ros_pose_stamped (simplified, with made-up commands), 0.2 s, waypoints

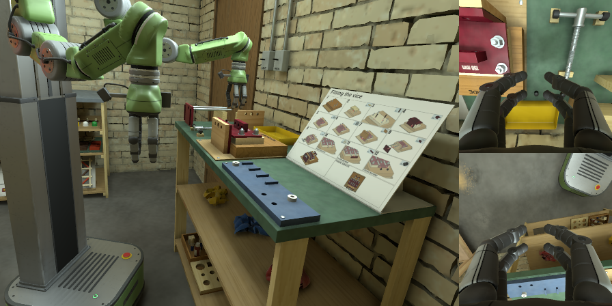R 468 -385 960, 0 0 -100, -35 94 1, 27, tips 18 -22 147, 18 22 147, -18 22 147, -18 -22 147. L 586 282 1002, -1 -1 -100, -50 87 -1, 27, tips 18 22 146, 18 -21 147, -18 -22 147, -18 22 147. Base. Camera 717 -942 1153, -11 95 -29, 99 14 8
right_pose: {position: {x: 0.4680, y: -0.3853, z: 0.9603}, orientation: {x: 0.175, y: -0.984, z: -0.003, w: 0.002}}
right_gripper: {position: 0.0271}
right_thumb: {thumb_x: 0.0181, thumb_y: -0.0216, thumb_z: 0.1470}
right_index: {index_x: 0.0184, index_y: 0.0216, index_z: 0.1466}
right_middle: {middle_x: -0.0184, middle_y: 0.0217, middle_z: 0.1465}
right_ring: {ring_x: -0.0184, ring_y: -0.0217, ring_z: 0.1470}
left_pose: {position: {x: 0.5865, y: 0.2817, z: 1.0021}, orientation: {x: 0.258, y: -0.966, z: 0.004, w: 0.004}}
left_gripper: {position: 0.0270}
left_thumb: {thumb_x: 0.0184, thumb_y: 0.0216, thumb_z: 0.1464}
left_index: {index_x: 0.0184, index_y: -0.0214, index_z: 0.1467}
left_middle: {middle_x: -0.0184, middle_y: -0.0221, middle_z: 0.1465}
left_ring: {ring_x: -0.0184, ring_y: 0.0218, ring_z: 0.1468}
base: {forward: 0.0000, left: 0.0000, turn_left: 0.000}

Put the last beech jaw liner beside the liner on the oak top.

right_pose: {position: {x: 0.4679, y: -0.3850, z: 0.9604}, orientation: {x: 0.175, y: -0.984, z: -0.003, w: 0.003}}
right_gripper: {position: 0.0273}
right_index: {index_x: 0.0184, index_y: 0.0217, index_z: 0.1465}
right_middle: {middle_x: -0.0184, middle_y: 0.0221, middle_z: 0.1465}
right_ring: {ring_x: -0.0184, ring_y: -0.0218, ring_z: 0.1471}
left_pose: {position: {x: 0.5928, y: 0.3361, z: 1.0023}, orientation: {x: 0.256, y: -0.967, z: -0.001, w: 0.002}}
left_gripper: {position: 0.0278}
left_thumb: {thumb_x: 0.0184, thumb_y: 0.0223, thumb_z: 0.1472}
left_index: {index_x: 0.0184, index_y: -0.0217, index_z: 0.1468}
left_middle: {middle_x: -0.0184, middle_y: -0.0224, middle_z: 0.1467}
left_ring: {ring_x: -0.0184, ring_y: 0.0215, ring_z: 0.1469}
base: {forward: -0.0001, left: 0.0000, turn_left: 0.000}
